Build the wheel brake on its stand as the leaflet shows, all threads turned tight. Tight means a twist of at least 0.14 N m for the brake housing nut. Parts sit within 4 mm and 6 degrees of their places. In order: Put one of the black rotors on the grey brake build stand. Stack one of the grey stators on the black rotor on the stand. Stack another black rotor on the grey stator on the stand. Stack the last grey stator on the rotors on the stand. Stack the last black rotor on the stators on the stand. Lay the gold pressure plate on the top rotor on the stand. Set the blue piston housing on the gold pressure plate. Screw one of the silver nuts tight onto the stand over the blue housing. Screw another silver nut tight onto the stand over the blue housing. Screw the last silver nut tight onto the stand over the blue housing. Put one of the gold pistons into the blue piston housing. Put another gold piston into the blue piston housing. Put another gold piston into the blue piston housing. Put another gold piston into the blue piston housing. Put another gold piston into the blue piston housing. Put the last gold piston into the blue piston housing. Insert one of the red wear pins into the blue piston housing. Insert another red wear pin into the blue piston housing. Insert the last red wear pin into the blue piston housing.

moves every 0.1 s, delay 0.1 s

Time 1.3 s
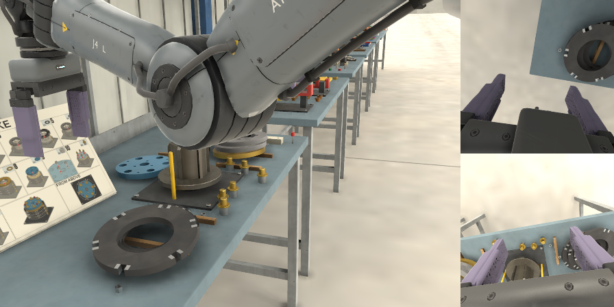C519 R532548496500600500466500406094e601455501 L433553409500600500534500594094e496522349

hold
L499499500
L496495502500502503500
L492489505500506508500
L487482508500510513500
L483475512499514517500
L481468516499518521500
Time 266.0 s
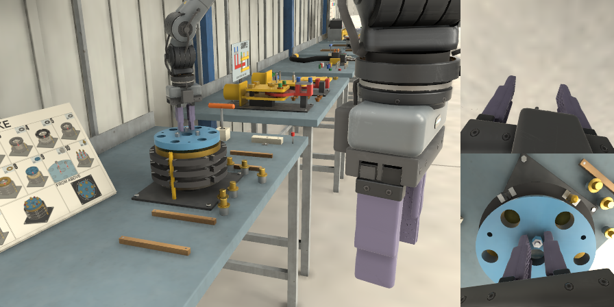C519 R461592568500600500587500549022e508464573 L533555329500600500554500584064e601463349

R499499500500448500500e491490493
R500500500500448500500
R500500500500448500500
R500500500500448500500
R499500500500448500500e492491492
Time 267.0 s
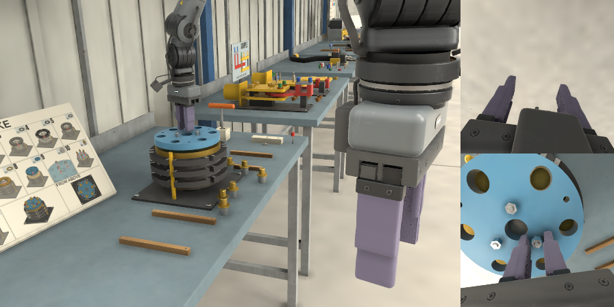C519 R461592568500600500415500552022e495454562 L533555329500600500554500584064e601463349

hold
R500500500500499500500
R501500500500500500478
hold
R500500500
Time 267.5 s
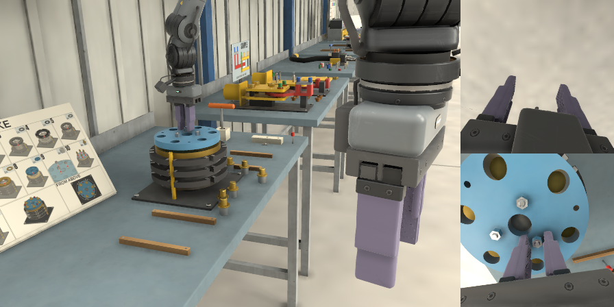C519 R461592568500600500411500545022e495454562 L533555329500600500554500584064e601463349

hold
hold
hold
R500500500500505500500
R500500500500525500500
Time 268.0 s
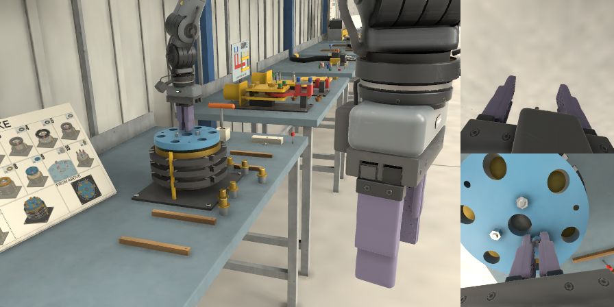C519 R461592568500600500411500546012e495454562 L533555329500600500554500584064e601463349

R500500500500544500500
R500500500500550500500e511506510
R500500500500551500500
R500500500500552500500
R500500500500552500500e511508510
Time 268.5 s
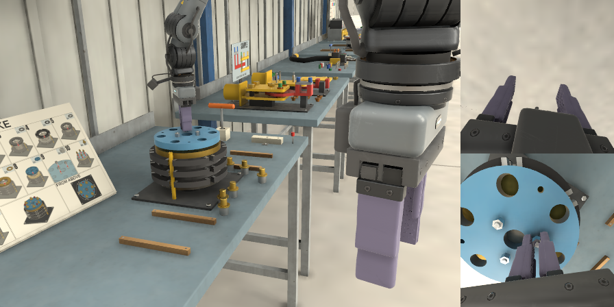C519 R461592568500600500476500597012e499456566 L533555329500600500554500584064e601463349

R500500500500552501500
R500500500500552501500
R500500500500552500500e512511510
R500500500500552500500
R500500500500552500500
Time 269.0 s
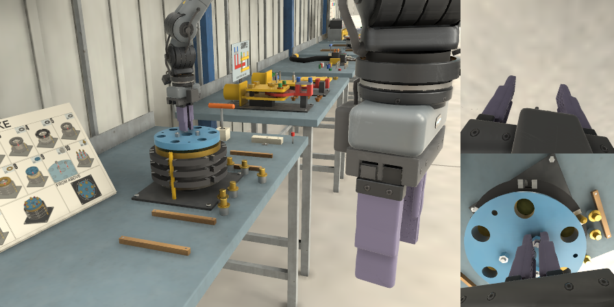C519 R461592568500600500576500565012e506462572 L533555329500600500554500584064e601463349

R500500500500552500500e513512509
R500500500500552501500
R500500500500552501500
R500500500500552500500e512514507
R500500500500552500500
